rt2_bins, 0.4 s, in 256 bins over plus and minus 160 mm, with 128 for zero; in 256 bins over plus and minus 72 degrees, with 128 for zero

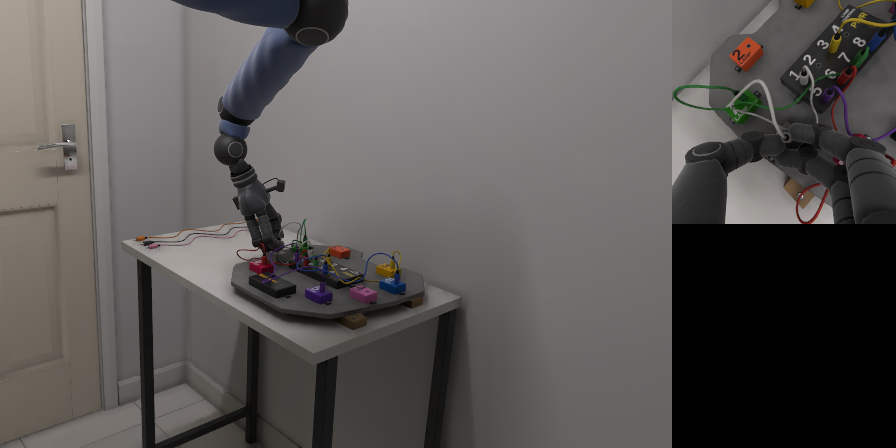R 761 -404 884, 27 -35 -90, -94 -30 -17, 0, tips 0 -10 158, 15 14 161, -15 1 156. Base. Camera -452 -1096 1335, 88 39 -27, 42 -91 6

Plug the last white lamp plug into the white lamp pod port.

0 128 128 122 128 128 128 255 128 128 128 128 128 128 128 128 128 128 128 128
